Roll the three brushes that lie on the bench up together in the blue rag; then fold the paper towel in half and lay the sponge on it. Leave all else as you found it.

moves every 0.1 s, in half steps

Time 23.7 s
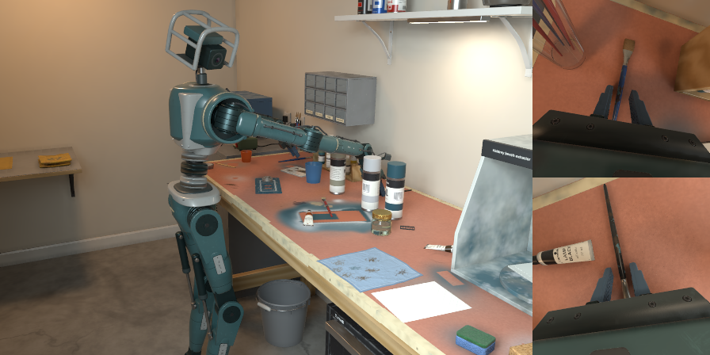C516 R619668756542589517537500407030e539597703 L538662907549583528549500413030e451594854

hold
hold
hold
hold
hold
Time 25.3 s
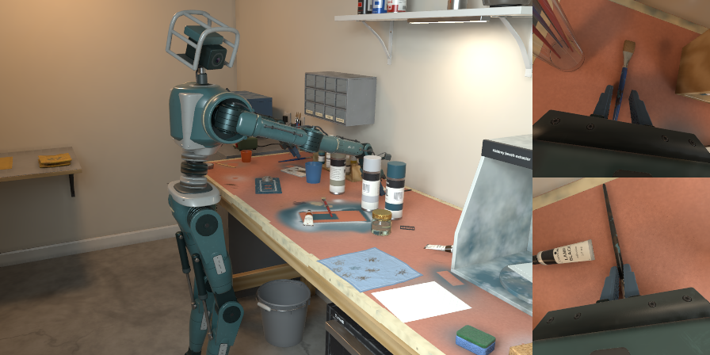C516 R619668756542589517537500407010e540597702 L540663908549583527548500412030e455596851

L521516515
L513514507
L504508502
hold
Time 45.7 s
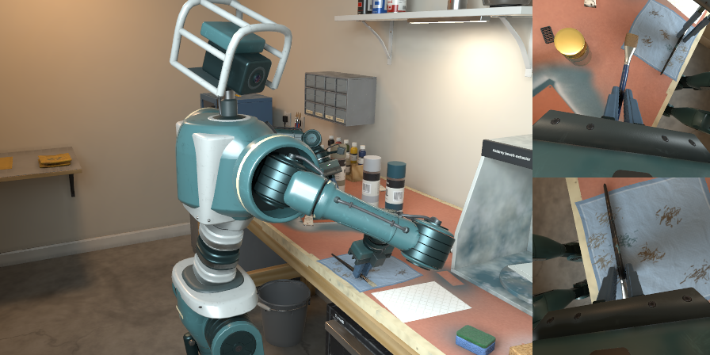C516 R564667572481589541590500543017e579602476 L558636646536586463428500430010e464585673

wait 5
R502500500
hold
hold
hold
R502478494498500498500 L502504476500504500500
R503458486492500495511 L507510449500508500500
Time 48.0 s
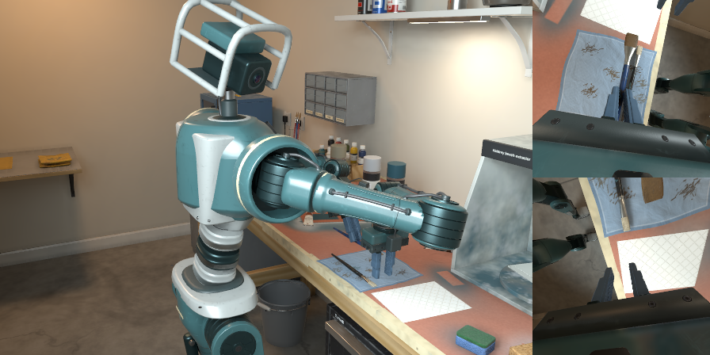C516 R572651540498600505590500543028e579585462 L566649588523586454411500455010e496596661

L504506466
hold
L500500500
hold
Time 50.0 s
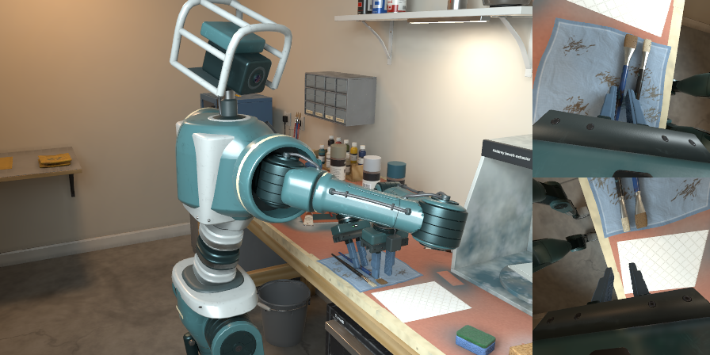C516 R572651540498600505590500543028e579585463 L569666583522586454410500457017e500604655

L500474500
L500448504502502502533
L498430528510504505500e509450515
L494434557521508509500
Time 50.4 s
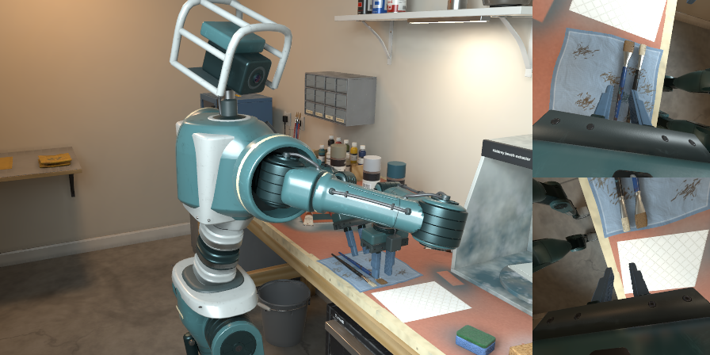C516 R572651540498600505590500543028e579585463 L569655587520588458409500458033e500599657

L492454587525510508500
L491480601525512508500
L490496611523510508500
L490500611521510509500
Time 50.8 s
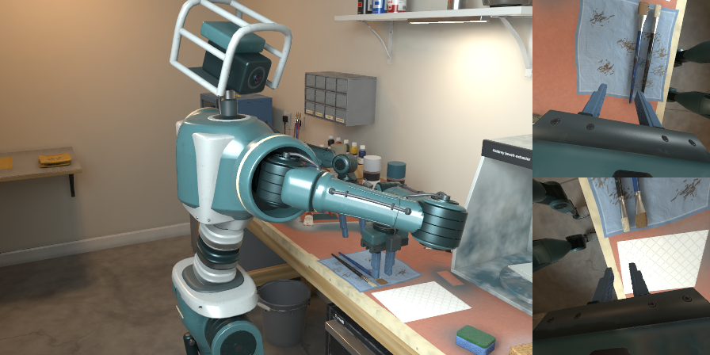C516 R572651540498600505590500543028e579585463 L566651608512595472406501466050e497591662

L492502611521508509500e479474517
L492502611521508507500e481476515
L492502611521508507500e483478513
L490502611521510507500
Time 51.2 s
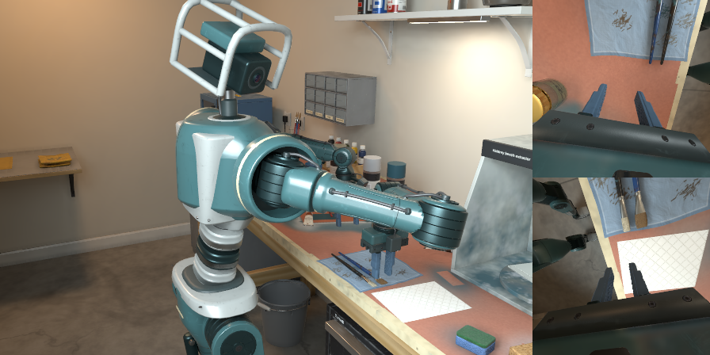C516 R572651540498600505590500543028e579585463 L565651631505599486404501472050e493586665

L492500613521510507500
L492500611522508506500
L492500611522508506500
L492500611522508504500
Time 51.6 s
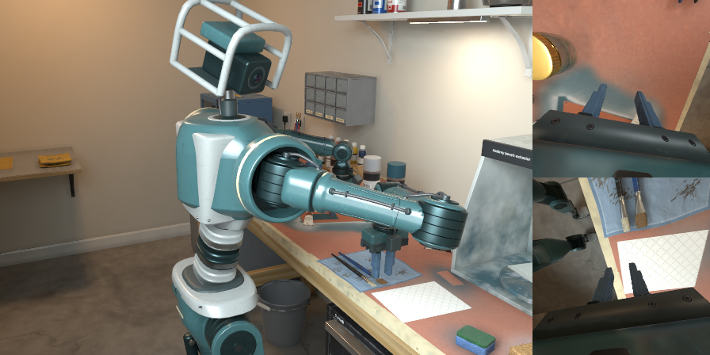C516 R572651540498600505590500543028e579585463 L563651655500600500402500478050e490584667

L494500611522508502500
L494500613522508502500e492486505
L494500611522508502500e496488502
L494498611522508502500e498492502
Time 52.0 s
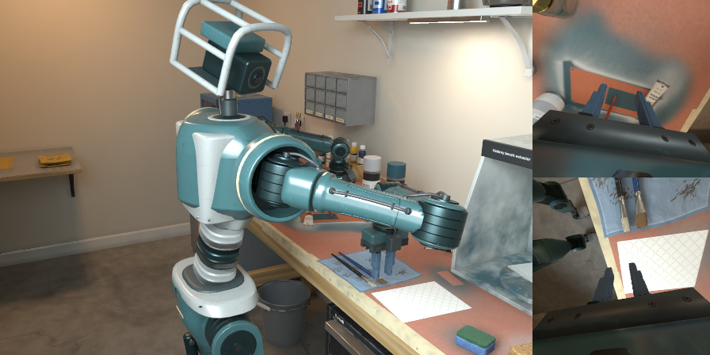C516 R572651540498600505590500543028e579585463 L561651678498599516401501484050e489581668

L492500611522510502500e502496502
L492500613522510502500e504498500
L494498611520508503500
L493498607520508503500
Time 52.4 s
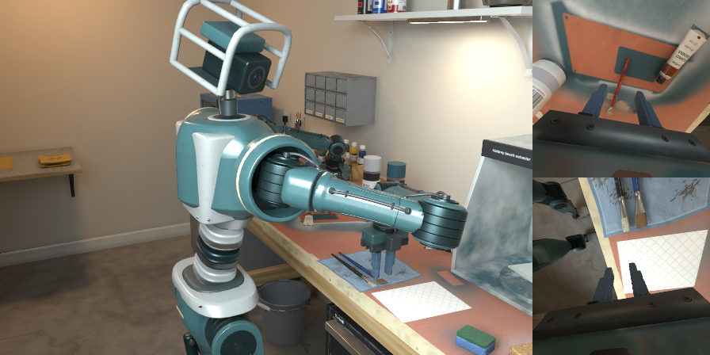C516 R572651540498600505590500543028e579585463 L559651701498595530400501490050e489581667

L494500593518508503500
L497500570516506501500
L499500538
L501500514
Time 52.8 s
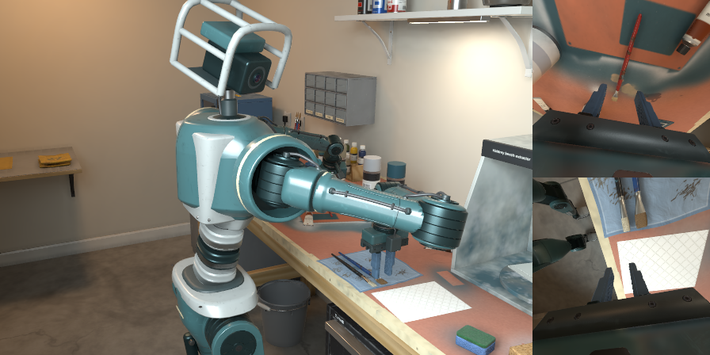C516 R572651540498600505590500543028e579585463 L558650714498592539400500494050e491582666

hold
hold
hold
hold
L498528500500500502480
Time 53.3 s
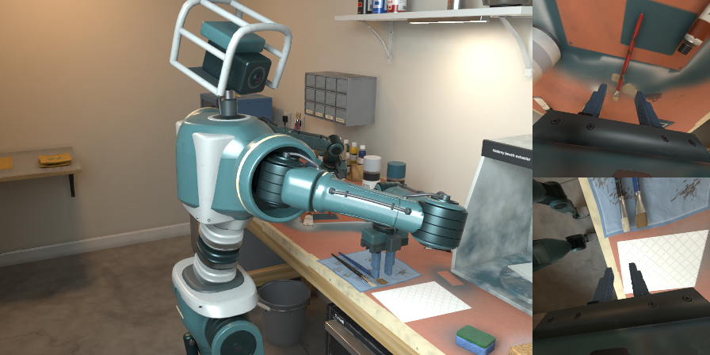C516 R572651540498600505590500543028e579585463 L559650714498592539400500494050e492582666

L498556500
L498570498
L500564500
L498540500
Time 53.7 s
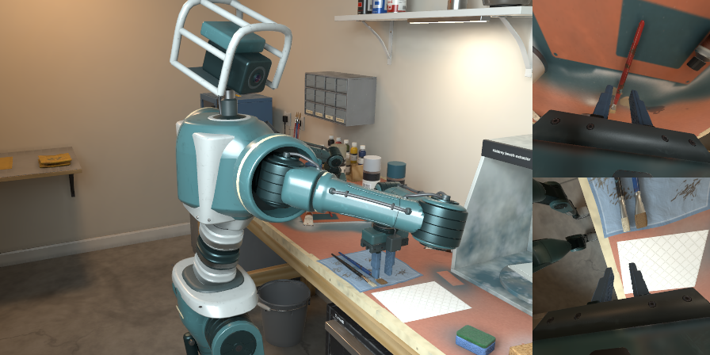C516 R572651540498600505590500543028e579585463 L558663714497592539400499494030e495589664

hold
L500500500
hold
L500502500
L500504500
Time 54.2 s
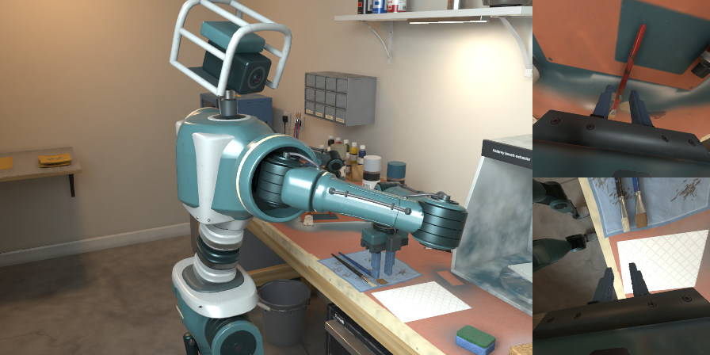C516 R572651540498600505590500543028e579585463 L558665714497592539400500494030e495590663

L500508500
L500510500
L500510500
L500508500
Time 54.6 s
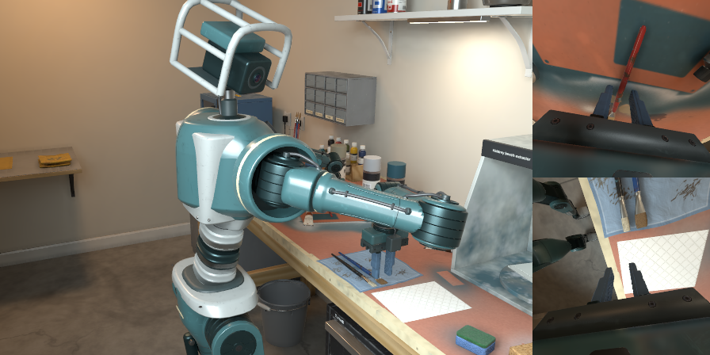C516 R572651540498600505590500543028e579585463 L558667714497592539400499494030e496591663

L500508500
L500500500
hold
hold
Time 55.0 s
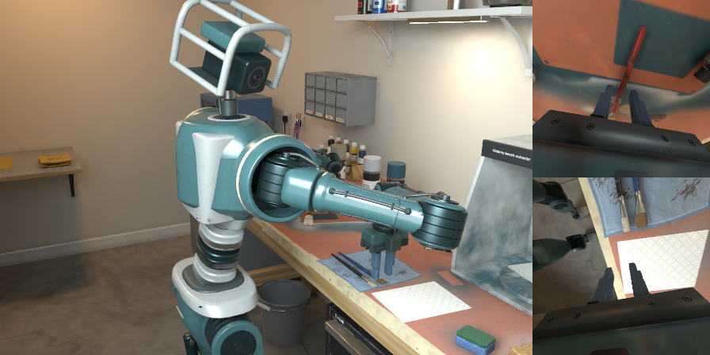C516 R572651540498600505590500543028e579585463 L558667714497592539400500494030e495591663

hold
hold
hold
L502500498500500500478
hold
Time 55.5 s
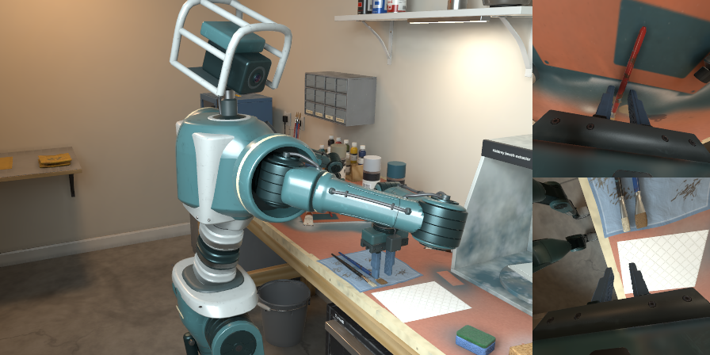C516 R572651540498600505590500543028e579585463 L558667714497592539400500494020e496591663

hold
hold
hold
hold
L500500500500500500497
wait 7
L498500502
hold
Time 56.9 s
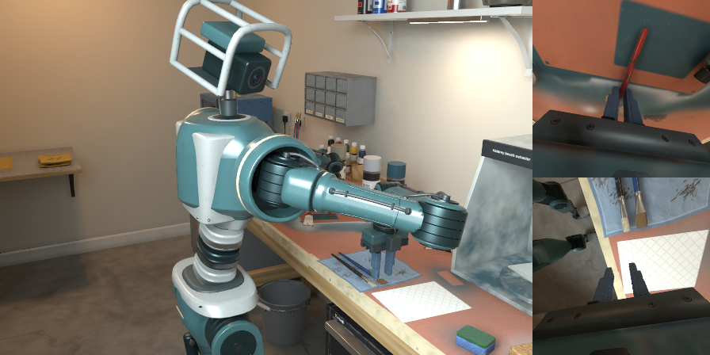C516 R572651540498600505590500543028e579585463 L558667714497592539400500494010e496591663

hold
hold
R510500477504500502500 L501476492
R521500456510500505500 L503452482500498500500
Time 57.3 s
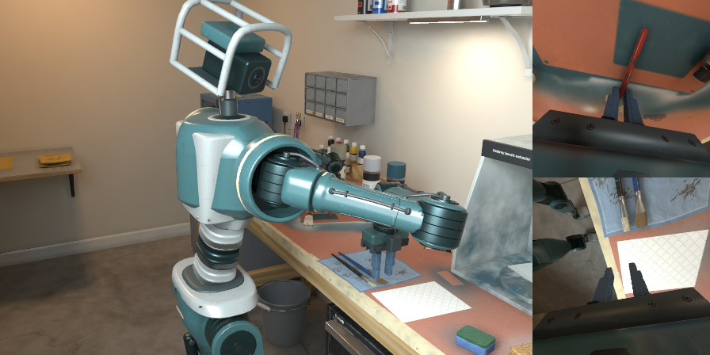C516 R573651538498600506590500543028e578585461 L558665713497592539400499494010e495590663

R526498444513500507500 L507440451500494498500
R524498448512500505500 L511450421500492500500
R516500469 L513468401500490500500
R505500488 L515484395500490500500
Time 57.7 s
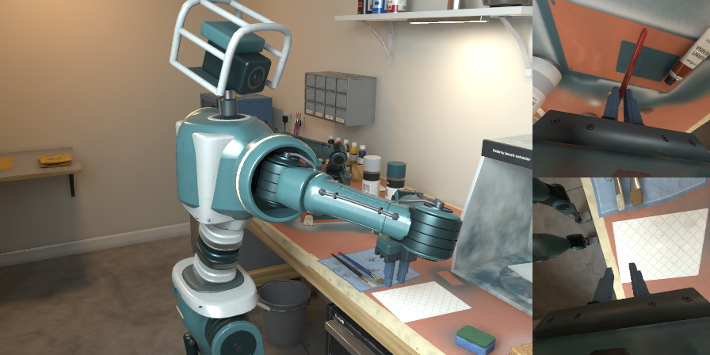C516 R577651529494599514591499542028e570583448 L560655699496592539401500489010e491585666

L515494393500490500500e520494493
R500500500500500500500 L517496393500490502500e529494486
L517496391500490502500e531498484
L517498391498492500500e535504482
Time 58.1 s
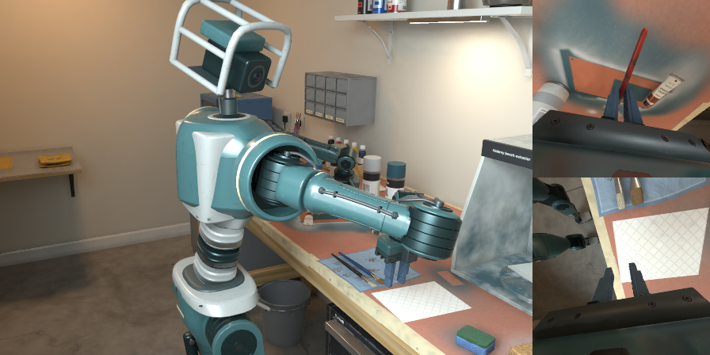C516 R577651528494599514590499543028e570583447 L564654677493592539402500482010e496584664

L515496391498492500500e535502480
L515496391500492500500
L515496391500490500500
L517496391498490500500
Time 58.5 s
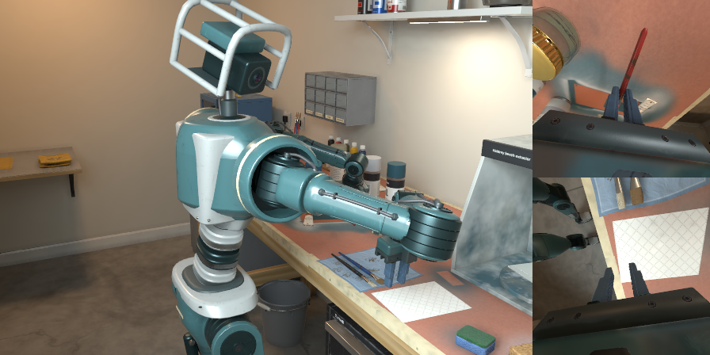C516 R577651528494599514590499543028e570583447 L567653654491592538403501476010e504585659

L517496393498492502500
L515496393500492502500
L515496393500490500500
L517496393500490500500e550504444
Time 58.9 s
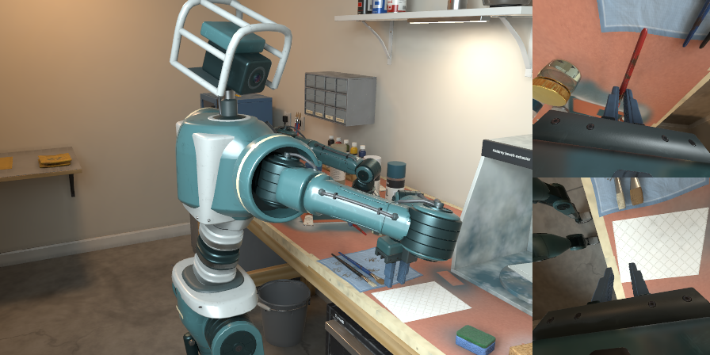C516 R577651528494599514590499543028e570583447 L570652631488592537405500469010e514587649

L515496393500492500500
L517494393500492500500
L515496391498492500500
L517496391498492500500
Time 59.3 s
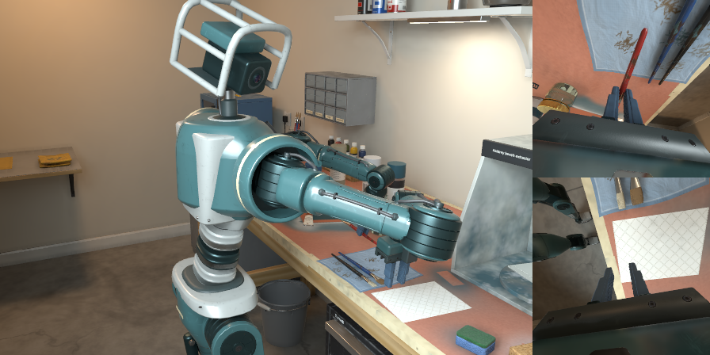C516 R577651528494599514590499543028e570583447 L574651608486592536407500464010e524589635

L517496393500492500500
L515496395500490500500
L512496409500492500500e529500422
L509498429500494500500e520498436
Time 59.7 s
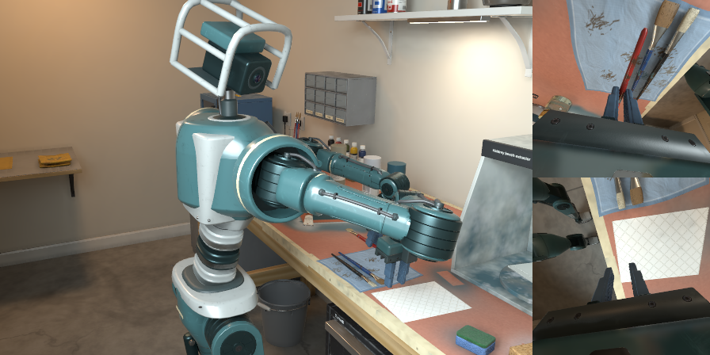C516 R577651528494599514590499543028e570583447 L577650587483592535409500458010e531590618

L507498461e510496465
hold
hold
hold
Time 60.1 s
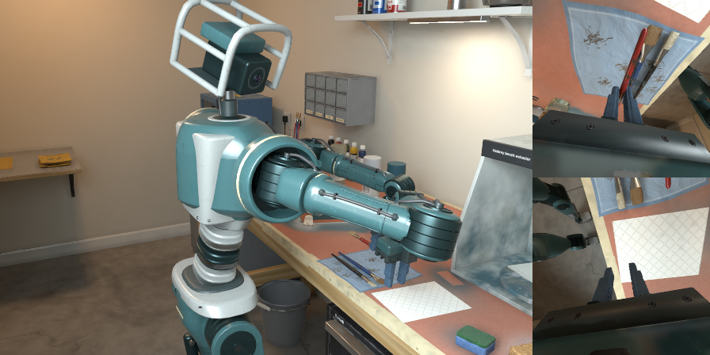C516 R577651528494599514590499543028e570583447 L577650582483592535410500457010e533590614

L498522500
L496548500
L496566500
L498568500
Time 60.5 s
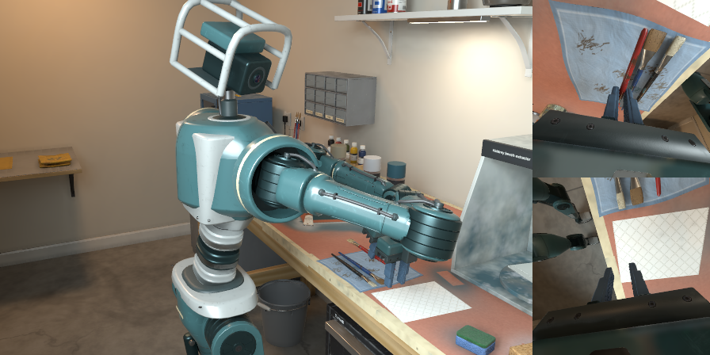C516 R577651528494599514590499543028e570583447 L577658582483592535410500457010e532594613

L498552500
L498532500500500500507
L500514500
hold
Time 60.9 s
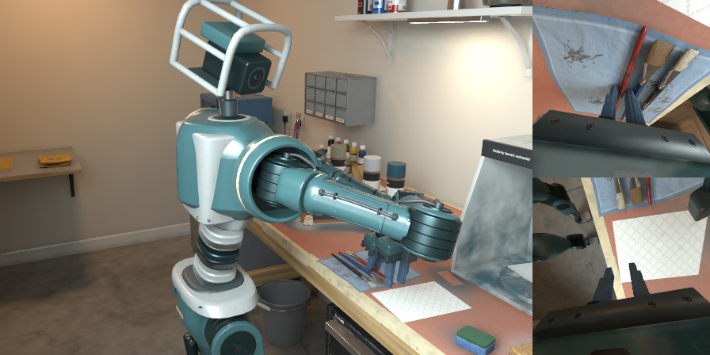C516 R577651528494599514590499543028e570583447 L577666582483592535410500457017e531598611

hold
hold
hold
R489504517498500498500 L496476500496500496500
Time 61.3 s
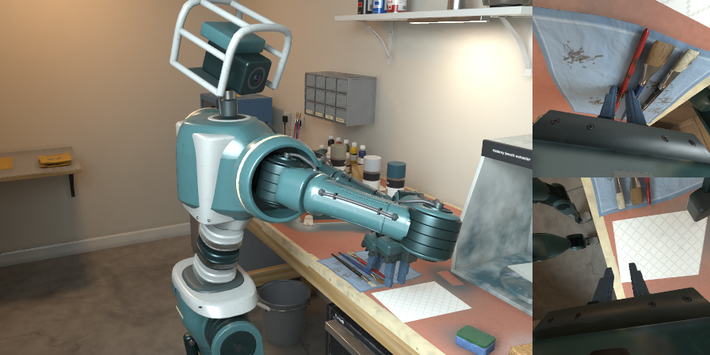C516 R577651528494599514590499543028e570583447 L577666582483592535410500457017e531598611

R474508536496500496500 L488454503492500495511
R462512553494500496500 L463450511485500491500
R458514561494500494500 L435460517479500487500e463488609
R452516565493500492500e538516586 L417476522475500486500
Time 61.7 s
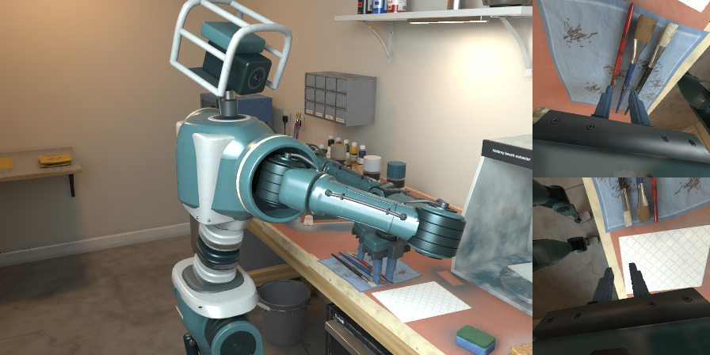C516 R571653538497599510590499543028e576587458 L569657584489596526410502457028e527595626

R451516570493500492500 L409492522475500486500
R453516567491500493500 L407504522475500488500
R454516563492500495500 L411506522477500488500
R460514555494500494500 L423506519481500489500
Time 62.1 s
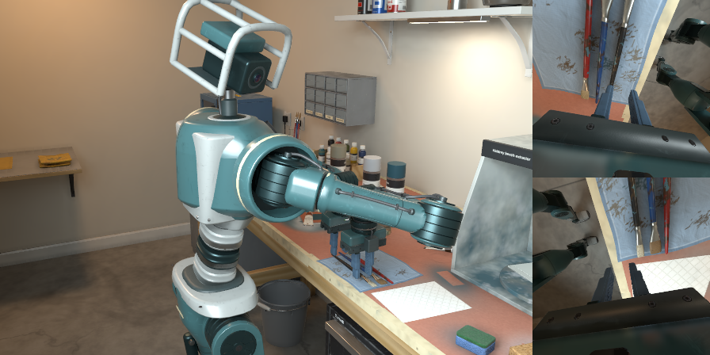C516 R561657552502600504590496543028e583591478 L551657588500600509410504457028e512598647

R469510544 L439504514485500493500
R482506523498500498500 L466502506492500497500
R495502508
hold
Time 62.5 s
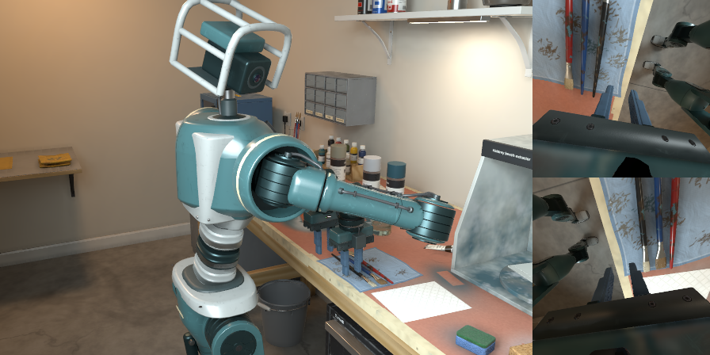C516 R556658558504600502590496543028e583593488 L543657590504600502410505457028e504599654

hold
R510530503 L504532504
R519558507 L509558507498500502500
R514558505 L508558505
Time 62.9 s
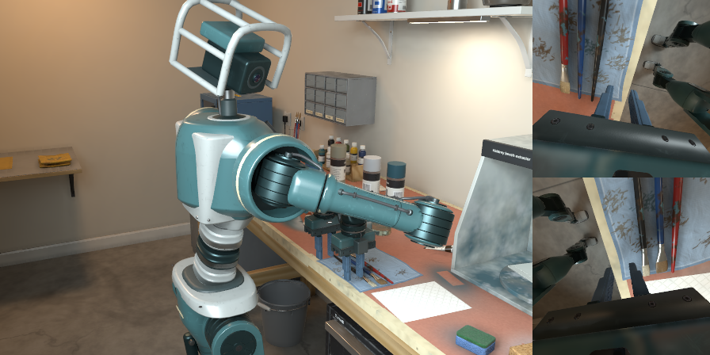C516 R558664558504600502590496543028e583596488 L544663591503600502410504457028e503602654

R506536504 L504536502500500500500
R502516500 L500516500
hold
hold
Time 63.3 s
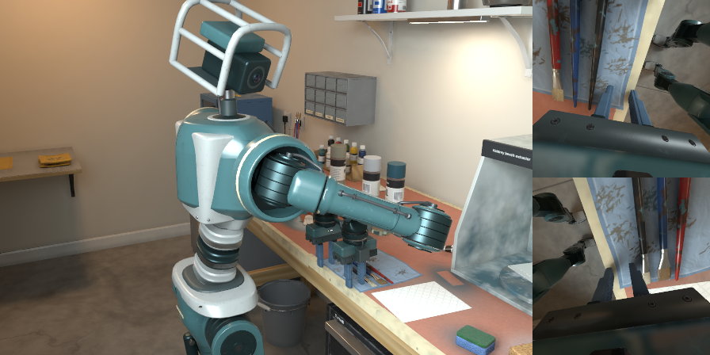C516 R559668559504600502590496543028e582598488 L544668591503600502410504457028e502604653

L500502500
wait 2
L500504500
R500504498
R500504498500500500495 L500506500500500500494
R502504500 L502506502
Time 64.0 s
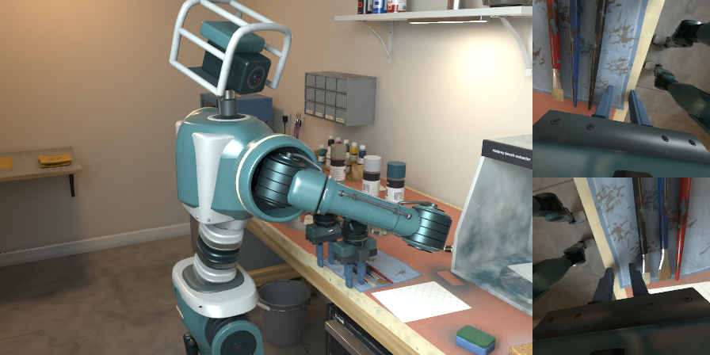C516 R558668559503600502590496543024e582598488 L544668591504600502410504457023e502604653

R508504501500502500493 L504506504500500500494
R510504503 L506506504
R510504503500500498495 L506506504500500502495
R508504503 L508506503
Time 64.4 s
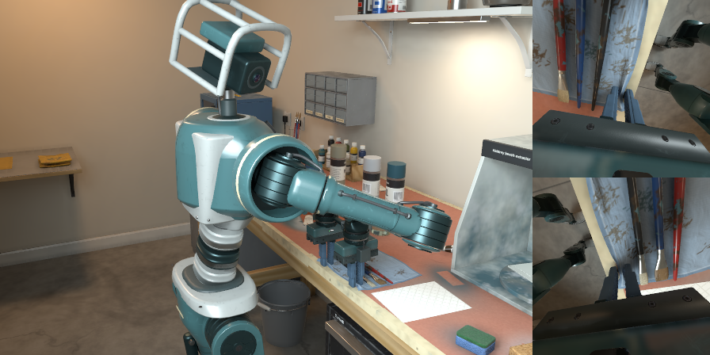C516 R560668559503600502590496543012e582598488 L545668592504600502410504457011e503604653

R506504502500500500496 L506506504500500500497
R508504501 L506506504
R506506500500500500495 L504504504498500500495
R508504501 L506506504
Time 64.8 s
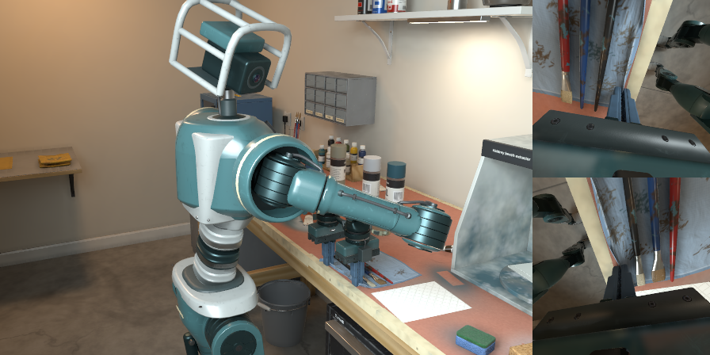C516 R561668560503600503590496543003e582598488 L546668592504600502410504457002e503604653

L506506504500500502500
R506504500
hold
hold
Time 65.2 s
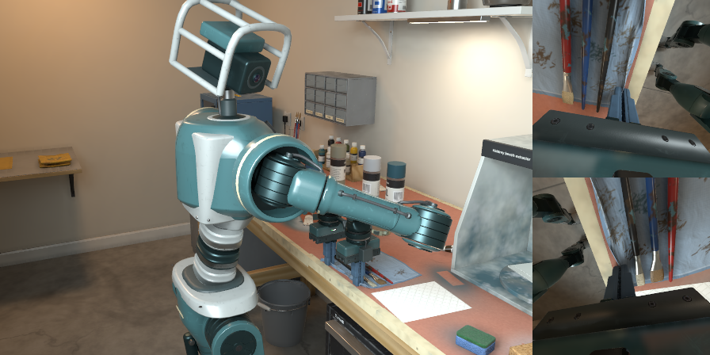C516 R561668560504600503590496543002e582598488 L547668592503600502410503457002e503604653

hold
R504504500498502502500 L502504504
R508494501496502506500 L506496506498500506500
R514484503493500513500 L515484509495500512500
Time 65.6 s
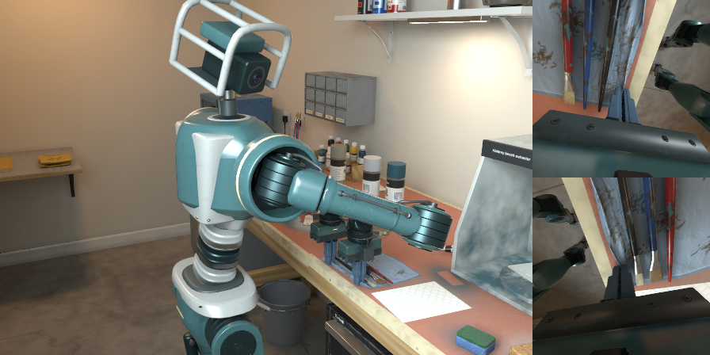C516 R562667560501600501590499543002e582598489 L548667593500600500410501457002e503603653

R521472507489500521500 L523472512491500519500
R527464510486500527500 L527466516490500525500
R537464515484500531500 L538468521486500531500
R543472519482500533500 L546472525484500535500
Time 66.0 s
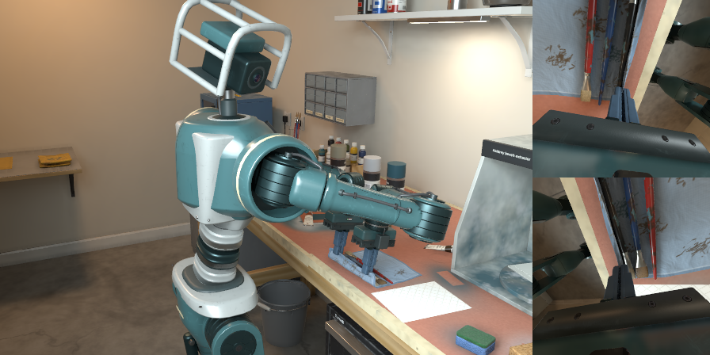C516 R568661563481598492588521542002e583595493 L554661596482598491412480458002e507600651

R550482523484500533500 L552482526484500535500
R554492522486500531500 L554492526486500531500
R552506522488500525500 L552506524488500525500
R545518519491500517500 L548518523491500519500
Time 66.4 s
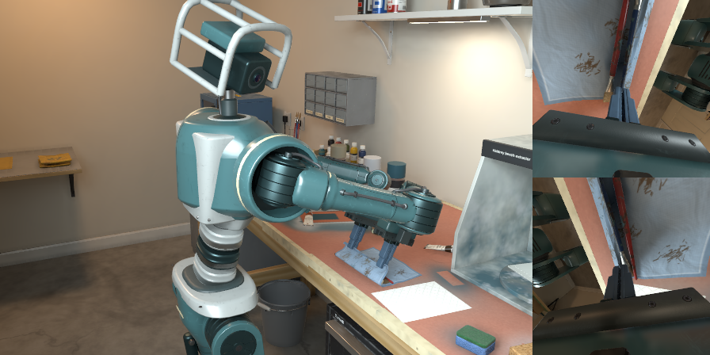C516 R579660568461590483582543539002e582595505 L565660601462590481418457461002e517599642

R533524514 L535524520
R523522508500500498513 L521524513502500500513
R510514503 L509516507
R504506502
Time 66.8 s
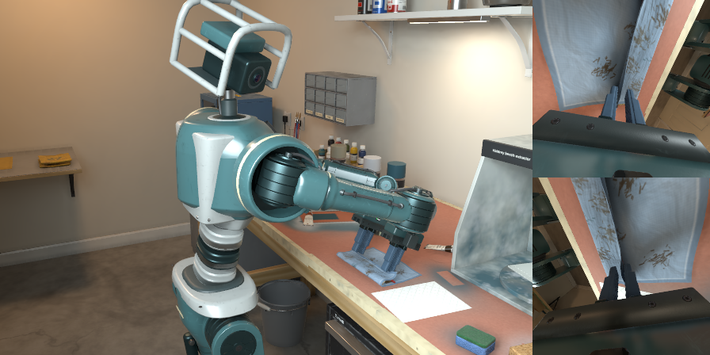C516 R583663570460590482581543539012e581597510 L569663603460590481419456461015e520600636

hold
R502500500 L502498500
R506488504500500498500 L508488503502500498500
R515474507502500494513 L517476507504500494513
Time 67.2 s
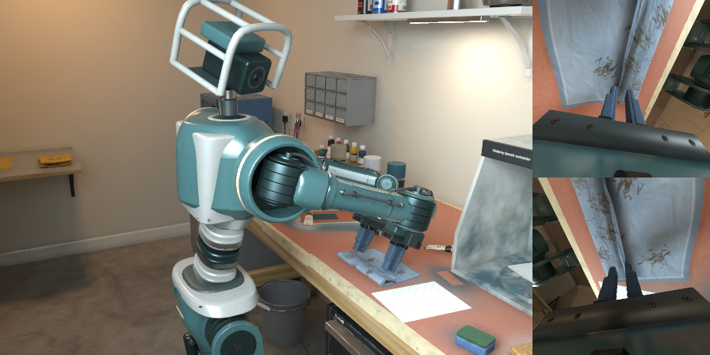C516 R584662570461591482582542539015e581596511 L570662604461590482419457461015e521600636

R533470518507500483500 L535472516507500483500
R554476524512500473500e508472497 L552478524512500473500
R568488531516500467500e506472498 L568488533516500465500
R575496535517500463500 L573496535517500463500
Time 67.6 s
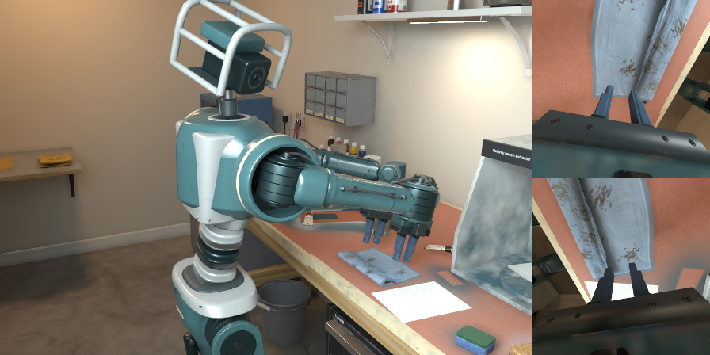C516 R595658576480598491588522541028e582591511 L582658610480598490412478458028e521595637

R566500532518500465500 L566500532516500467500
R552498524514500471500 L552500524514500473500e504486502
R529498514 L529500514509500483500
R510500505
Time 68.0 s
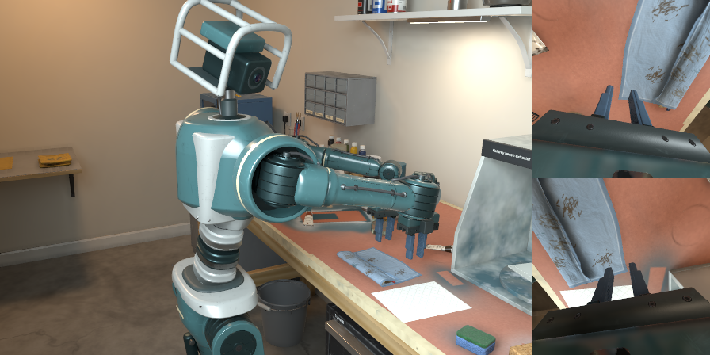C516 R605658580496600499590504542028e582589511 L591658614496600499410496457028e522593637

R502500502500500498500
hold
hold
R498504498 L500504498
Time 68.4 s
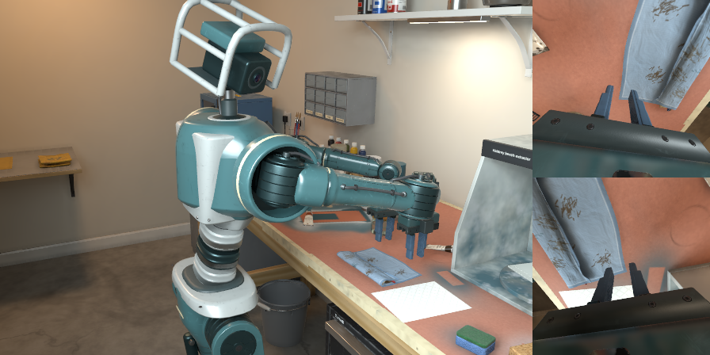C516 R605658580497600499590503542028e582589511 L591658614496600499410496457028e522593638

R496520498 L496518496
R496536498 L491534493
R496546500 L491544493
R496542500 L494542494
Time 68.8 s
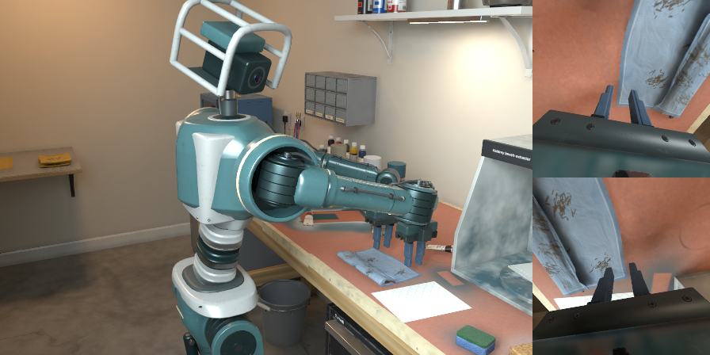C516 R604665580497600499590504542028e581592511 L589665613496600499410496457028e521596637

R498530500 L496530496
R500514500 L498514498
R500508500 L500506500
R498506500 L500504500
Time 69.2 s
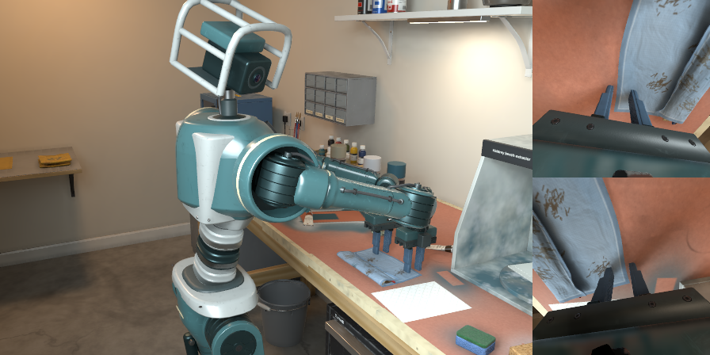C516 R604669580497600499590504542028e581595512 L589668612496600499410496457028e521598636

R498508500 L500506500
R500508500502500500494 L500508500500500500494
R498508498 L498508500
R498510498500500500491 L496506498500500500489
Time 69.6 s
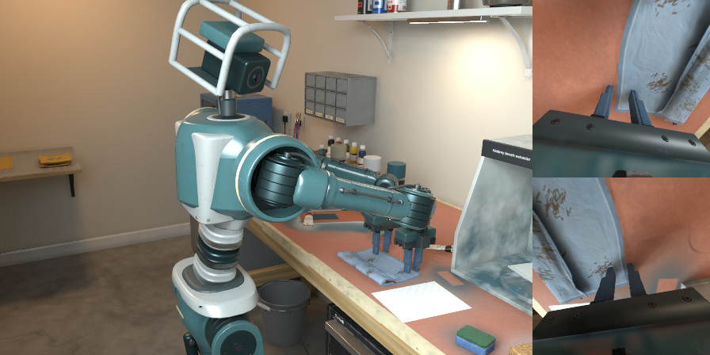C516 R603669580497600500590503542019e581595512 L589668612497600499410497457028e521598636

R496510498 L494506496
R496508496500500500494 L492506497498500502483
R496508496 L494506498
R498508496500500500497 L496508500500500500497
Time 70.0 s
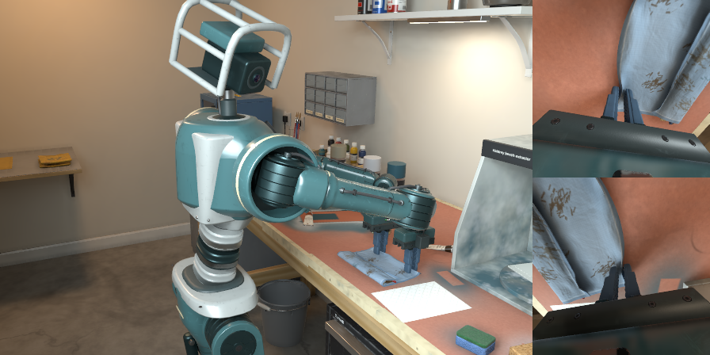C516 R602669579497600500590503543008e581595511 L587668611497600498410496457008e520598637

R496508496 L494508500
R496508496498500500495 L494508500500500500495
R494508494 L494506498
R494508494500500500500 L494508498
